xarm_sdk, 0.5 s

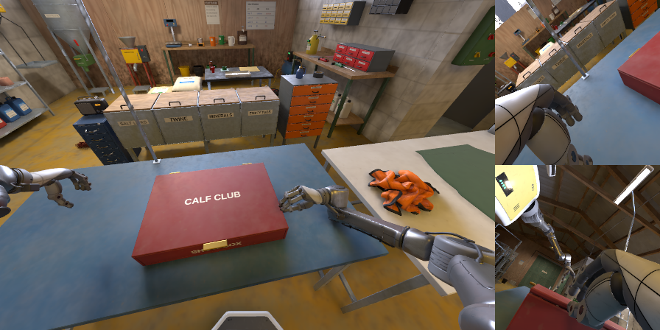R 494 -142 100, -22 85 -48, 2 50 87, 7, tips 17 41 133, 25 65 135, 7 64 135, -11 43 71. L 492 589 183, 0 1 -100, -100 -4 0, 56, tips 13 -15 134, 24 -86 136, 6 -87 135, -11 -88 132. Base. Head 0 42. Camera 138 1 646, 74 0 -67, 0 -100 0
right.set_servo_cartesian([493.9, -142.0, 99.6, 119.2, -7.0, -169.5])
right.set_gripper_position(61)
right.move_thumb(17.1, 41.0, 132.7)
right.move_index(25.4, 65.0, 135.1)
right.move_middle(6.8, 64.4, 135.3)
right.move_ring(-10.7, 43.2, 71.3)
left.set_servo_cartesian([492.3, 588.9, 183.2, -179.9, 0.3, -87.6])
left.set_gripper_position(456)
left.move_thumb(12.7, -15.0, 134.0)
left.move_index(24.5, -86.5, 135.6)
left.move_middle(6.3, -87.3, 135.3)
left.move_ring(-11.4, -87.7, 131.6)
base.move(0.0, 0.0, 0.0)
head.move(-0.1, 42.0)

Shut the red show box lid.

right.set_servo_cartesian([496.3, -152.4, 98.8, 119.2, -7.0, -169.5])
right.set_gripper_position(95)
right.move_thumb(16.4, 36.3, 134.6)
right.move_index(25.3, 64.9, 135.0)
right.move_middle(6.8, 64.2, 135.2)
right.move_ring(-10.7, 43.2, 71.4)
left.set_servo_cartesian([492.4, 588.6, 183.4, -179.9, 0.3, -87.6])
left.set_gripper_position(458)
left.move_thumb(12.6, -14.5, 134.0)
left.move_index(24.5, -86.3, 135.6)
left.move_middle(6.4, -87.5, 135.3)
base.move(0.1, 0.0, 0.0)
